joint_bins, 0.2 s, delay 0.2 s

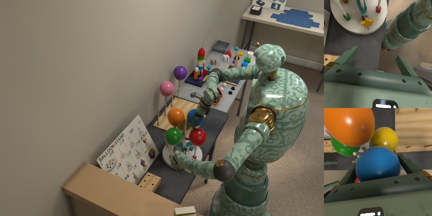R joints 73 8 -81 111 99 -132 141, 397 32 285, 37 1 -93, 3 -100 0, 110. L joints 65 70 -94 101 124 -64 -67, 363 305 142, -9 -48 -87, -98 18 0, 110. Torso joints 410. Base. Camera 161 1460 1497, 23 -75 -62, -95 -32 4

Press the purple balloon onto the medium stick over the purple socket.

133 128 127 130 134 127 133 255 128 128 128 128 128 128 128 255 128 128 128 128
